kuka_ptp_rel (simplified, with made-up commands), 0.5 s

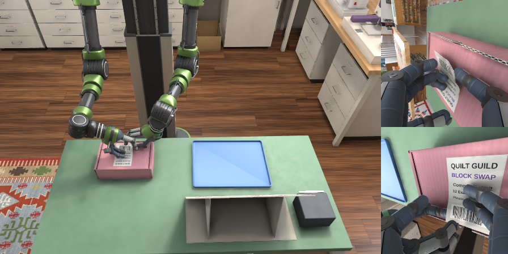R joints 1 13 81 70 -93 93, 545 -60 961, 0 50 -87, 0 -87 -50, 51, tips 0 -33 145, 12 36 147, -12 35 147. L joints -18 8 91 16 -92 -69, 500 -58 957, 4 -84 -54, -2 54 -84, 23, tips 0 22 145, 12 -19 146, -12 -19 147. Torso joints 751. Base. Camera 1339 169 1971, -68 3 -74, 3 100 1

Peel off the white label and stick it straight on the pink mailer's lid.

R: PTP_REL {A1 -0.17, A2 0.54, A3 -3.39, A4 -0.11, A5 1.11, A6 -2.54}
R: GRIP(48.2)
R: SET_index({index_x 0.0, index_y 0.6, index_z 0.8})
L: PTP_REL {A1 0.14, A2 0.21, A3 -0.34, A4 0.07, A5 0.02, A6 -0.14}
